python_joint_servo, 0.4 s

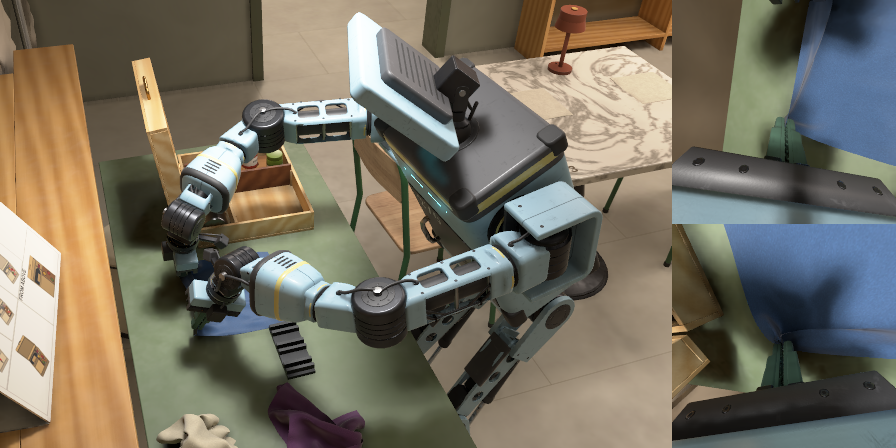R joints 117 25 -105 66 80 -87 -131, 630 -269 28, 1 -33 -95, 12 94 -32, 2. L joints 110 3 -93 63 73 -56 -37, 649 -75 46, 36 -31 -88, -90 13 -42, 2. Torso joints 389. Base. Camera 888 1020 1192, -35 -70 -62, -90 43 3
right.servo_j([2.036, 0.445, -1.837, 1.152, 1.400, -1.515, -2.283])
right.gripper.move(0.002)
left.servo_j([1.917, 0.054, -1.624, 1.099, 1.275, -0.985, -0.647])
left.gripper.move(0.002)
torso.move(0.389)
base.move(0.000, 0.000, 0.000)

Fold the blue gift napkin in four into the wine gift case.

right.servo_j([2.028, 0.436, -1.839, 1.134, 1.391, -1.507, -2.278])
right.gripper.move(0.005)
left.servo_j([1.911, 0.050, -1.621, 1.083, 1.274, -0.977, -0.657])
left.gripper.move(0.000)
